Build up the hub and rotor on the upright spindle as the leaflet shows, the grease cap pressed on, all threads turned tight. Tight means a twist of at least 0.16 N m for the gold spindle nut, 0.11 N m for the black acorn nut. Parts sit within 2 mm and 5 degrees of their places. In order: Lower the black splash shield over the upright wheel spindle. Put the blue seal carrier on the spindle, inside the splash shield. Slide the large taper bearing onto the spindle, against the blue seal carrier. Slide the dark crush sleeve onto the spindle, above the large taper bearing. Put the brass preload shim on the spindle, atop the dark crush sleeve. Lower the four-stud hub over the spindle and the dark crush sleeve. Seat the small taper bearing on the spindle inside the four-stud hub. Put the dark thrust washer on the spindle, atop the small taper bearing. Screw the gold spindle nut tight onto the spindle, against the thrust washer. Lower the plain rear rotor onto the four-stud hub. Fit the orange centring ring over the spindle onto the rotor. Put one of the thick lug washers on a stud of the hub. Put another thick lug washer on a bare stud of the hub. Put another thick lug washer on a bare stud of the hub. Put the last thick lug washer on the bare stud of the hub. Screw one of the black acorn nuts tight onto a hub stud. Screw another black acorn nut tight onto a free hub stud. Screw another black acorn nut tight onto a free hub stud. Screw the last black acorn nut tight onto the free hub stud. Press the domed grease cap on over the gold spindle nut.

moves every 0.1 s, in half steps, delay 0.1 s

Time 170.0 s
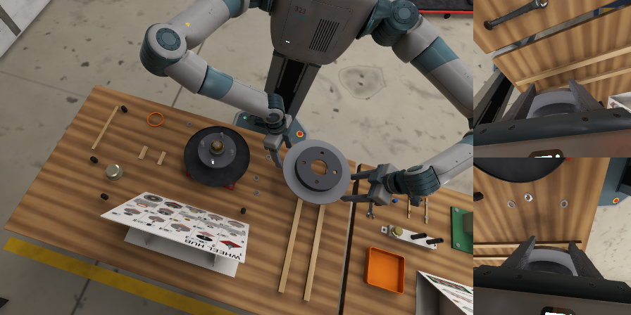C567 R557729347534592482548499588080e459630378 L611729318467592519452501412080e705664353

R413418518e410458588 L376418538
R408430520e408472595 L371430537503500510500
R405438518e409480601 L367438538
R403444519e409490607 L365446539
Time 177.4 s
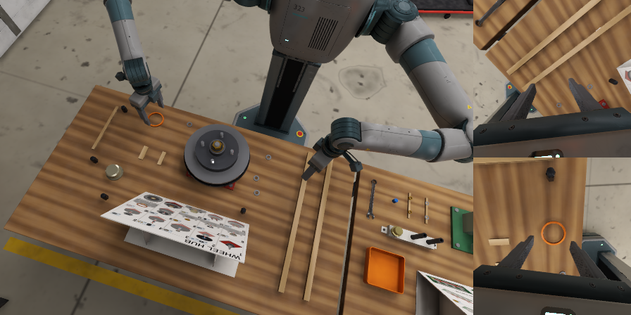C567 R426749401500600500547500588088e412649479 L584720330500600500425500434080e669651329

R494504508 L556496498500522500500
hold
L513498500
hold
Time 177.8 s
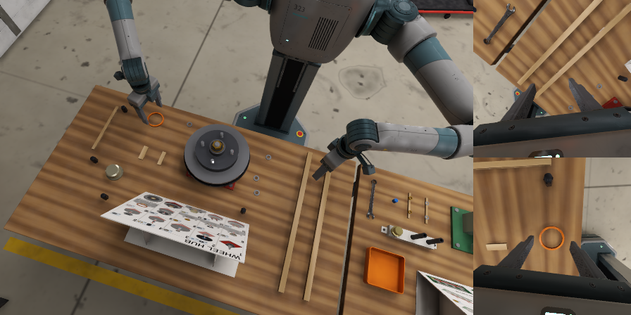C567 R425750402500600500547500588088e412649479 L590720330500600500419500441080e675651332

hold
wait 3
R504496499 L504498501
R506496498 L506498500
hold
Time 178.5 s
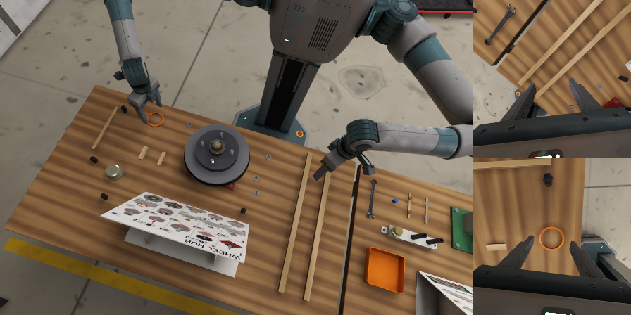C567 R426750402500600500547500588088e412649479 L590720330500600500419500441080e676651332

hold
hold
hold
R502518501
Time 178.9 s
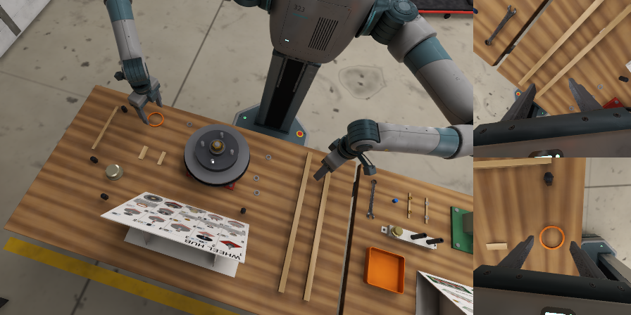C567 R426750402500600500547500588088e412649479 L591720330500600500419500441080e676651332

R504538501
R504548501
R504546501
R502538501500500500500
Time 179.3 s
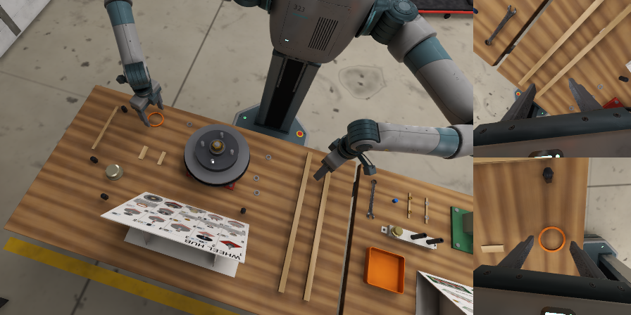C567 R426756402500600500547500588088e412650476 L591720330500600500419500441080e676651332

R502530501
R502518501
hold
hold
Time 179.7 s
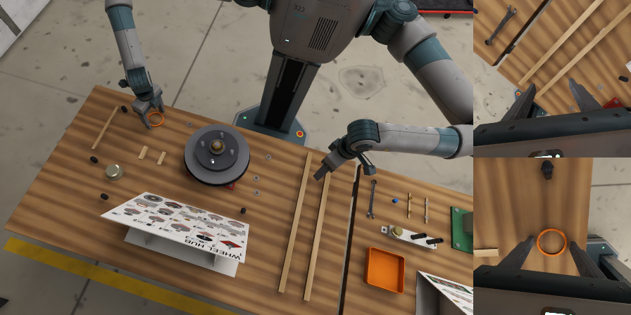C567 R426761401500600500547500588088e412650474 L591720330500600500419500441080e676651332

R502500501
hold
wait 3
R502496501500500500460
R502496501500500500460
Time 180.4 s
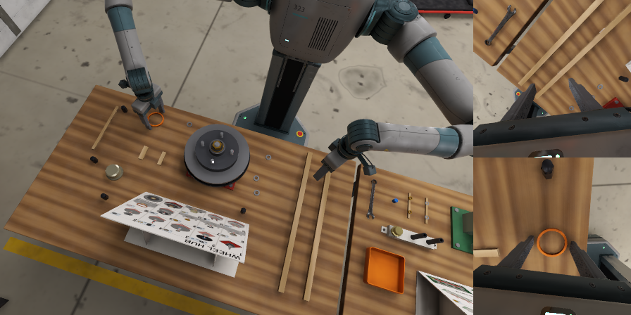C567 R426761401500600500547500588088e412651474 L591720330500600500419500441080e676651332

R501496502500500500460
R501498502500500500490
R502482501500500500490
R508454498500500500490
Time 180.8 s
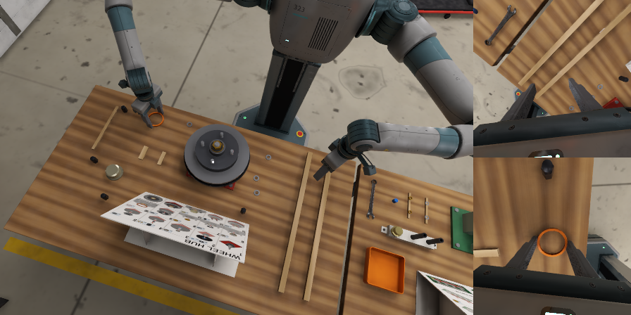C567 R426761402500600500547500588071e412650474 L591720330500600500419500441080e676651332

R518418490500502500500
R535392479500506500500
R555380467500510500500
R573380453500512500500 L504500501
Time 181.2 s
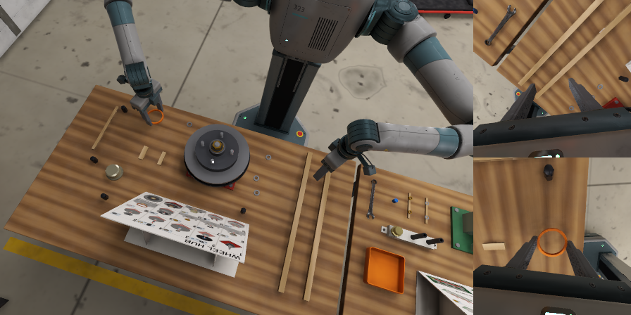C567 R428751400500600500548500588071e412649477 L591719330500600500419500441080e676651332

R587390442500512500500
R599404434502512499500
R608416428502510499500
R615426423500510500500e508458374
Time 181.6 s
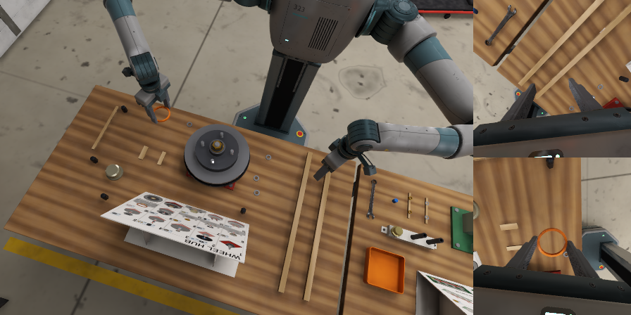C567 R442732390500600500555500584071e411644465 L591720329500600500419500441080e676651332

R618432422500512500500
R620438422500512500500
R622440421500512500500
R622442421500512500500
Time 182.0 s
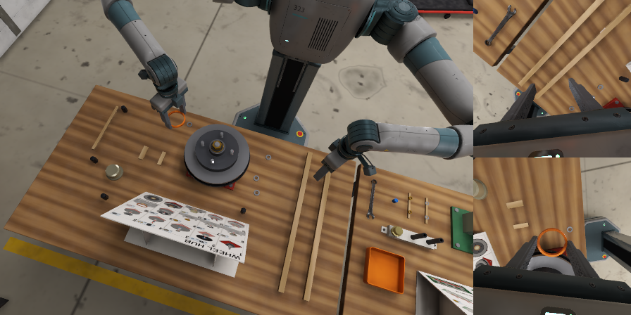C567 R460722378500600500560500580071e414638444 L591720329500600500419500441080e676651332

R624446419499512498500e549458358
R624450419499512498500e558458359
R620460422499512498500e564462366
R615474425500512500500
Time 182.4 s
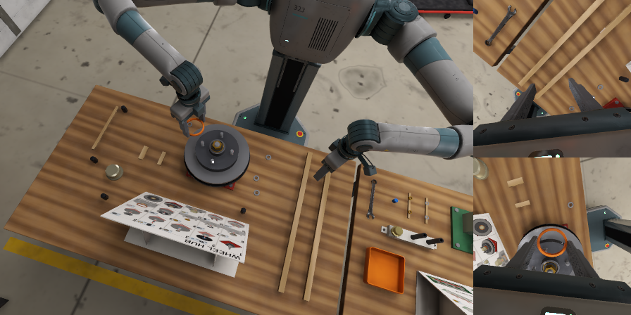C567 R479714364500600501565499576071e422631422 L591720329500600500419500441080e676651332

R596496437498512501500
R574518455498510499500
R546528471498508499500
R523522487
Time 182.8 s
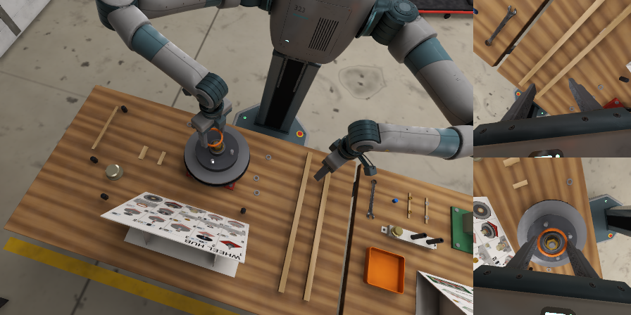C567 R492713355500600501569500572071e429630410 L591720329500600500419500441080e676651332

hold
hold
hold
L501498502
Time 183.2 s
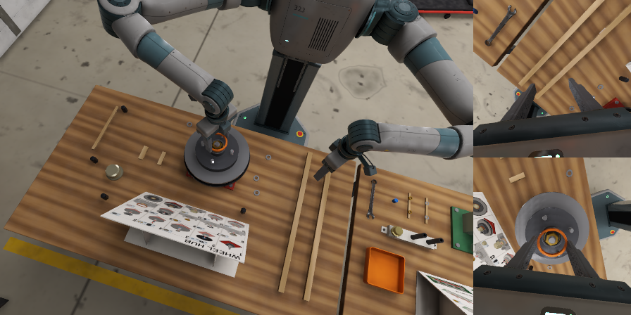C567 R495716353500600500570500571071e431631407 L591720329500600500419500441080e676651332

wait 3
R499500504
hold
hold
R499498502
hold
hold
R501512504
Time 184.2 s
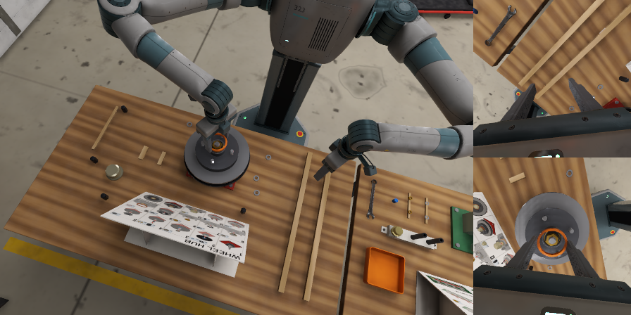C567 R495716353500600500570500571071e430631407 L591720329500600500419500441080e676651332

R501526504
R501536504
R501534502
R501528502
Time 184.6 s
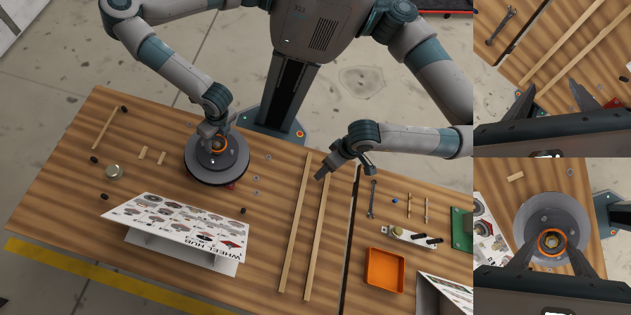C567 R495720354500600500570500571071e430633407 L591720329500600500419500441080e676651332

R501522502
R501516502
R501512502
R501510502
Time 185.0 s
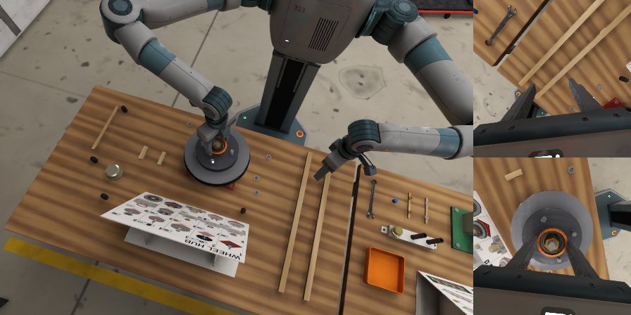C567 R495724353500600500570500571071e430636406 L591720329500600500419500441080e676651332

R501510504
R501514504e506506492
R501520504e506504492
R499524502e506508492
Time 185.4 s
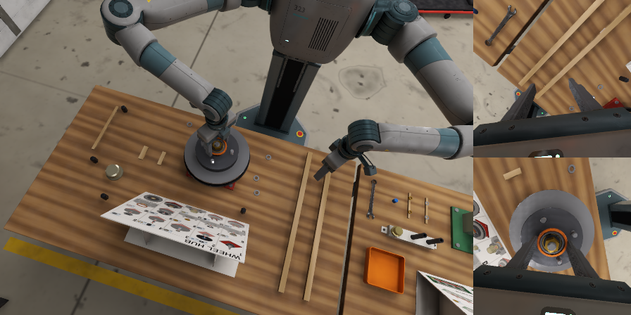C567 R495726354500600500570500571071e431637406 L591720329500600500419500441080e676651332

R499522502e506512492
R501516502e503512495
hold
hold
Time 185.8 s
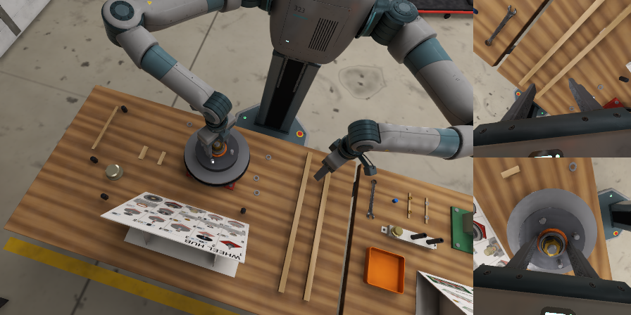C567 R495729354500600500570500571071e431638405 L591720329500600500419500441080e676651332

hold
hold
R499498502500500500510
hold
hold
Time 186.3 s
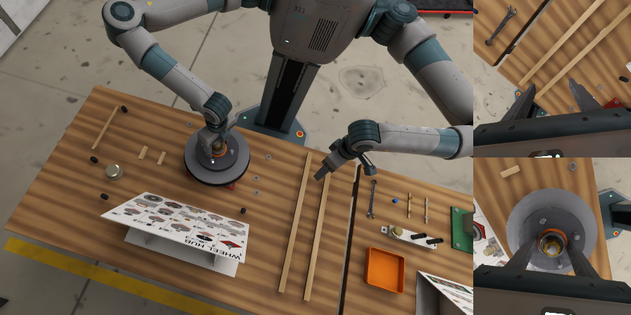C567 R495730354500600500570500571081e431638405 L591720329500600500419500441080e676651332

R501498502
R501486502
R501466502
R501440502
R501416502
